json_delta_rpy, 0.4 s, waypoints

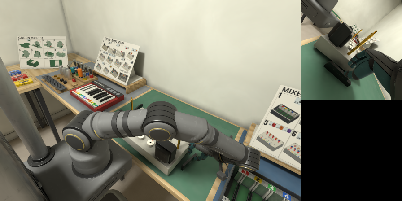R 356 -282 63, 5 32 -95, 14 93 33, 19, tips 12 23 105, 18 55 106, 4 55 106. Base. Camera -90 -382 610, 66 51 -56, 64 -77 5

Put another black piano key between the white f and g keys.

{"arm": {"position": {"x": 2.0, "y": 3.6, "z": -38.3}, "thumb": {"thumb_x": 0.1, "thumb_y": -0.2, "thumb_z": 0.0}, "index": {"index_x": 0.0, "index_y": 0.3, "index_z": 0.0}, "middle": {"middle_x": -0.6, "middle_y": 0.2, "middle_z": 0.1}}, "base": {"forward": 0.0, "left": 0.1, "turn_left": 0.0}}
